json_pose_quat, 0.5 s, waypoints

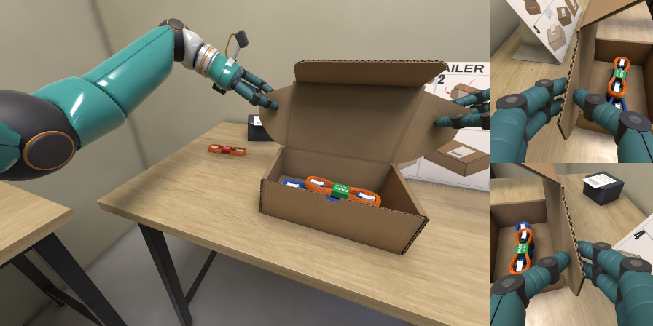R 592 -189 183, 29 82 -49, 95 -28 11, 3, tips 0 -10 146, 12 10 147, -12 10 147. L 607 116 186, 20 -84 -50, -98 -17 -11, 2, tips 0 10 146, 12 -8 148, -12 -10 147. Base. Head 20 30. Camera 193 31 270, 81 29 -50, 34 -94 0
{"right": {"position": [0.592, -0.189, 0.183], "rotation": [0.264, -0.672, -0.541, -0.431], "gripper": 0.003, "thumb": [0.000, -0.010, 0.146], "index": [0.012, 0.010, 0.147], "middle": [-0.012, 0.010, 0.147]}, "left": {"position": [0.607, 0.116, 0.186], "rotation": [0.286, 0.644, -0.577, 0.413], "gripper": 0.002, "thumb": [0.000, 0.010, 0.146], "index": [0.012, -0.008, 0.148], "middle": [-0.012, -0.010, 0.147]}, "base": [0.000, 0.000, 0.000], "head": [0.347, 0.522]}

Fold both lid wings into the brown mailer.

{"right": {"position": [0.571, -0.182, 0.180], "rotation": [0.207, -0.741, -0.443, -0.459], "gripper": 0.000, "thumb": [0.000, 0.001, 0.142], "index": [0.012, 0.004, 0.145], "middle": [-0.012, 0.002, 0.144]}, "left": {"position": [0.586, 0.110, 0.184], "rotation": [0.227, 0.717, -0.485, 0.447], "gripper": 0.000, "thumb": [0.000, 0.000, 0.142], "index": [0.012, 0.001, 0.144], "middle": [-0.012, -0.002, 0.144]}}
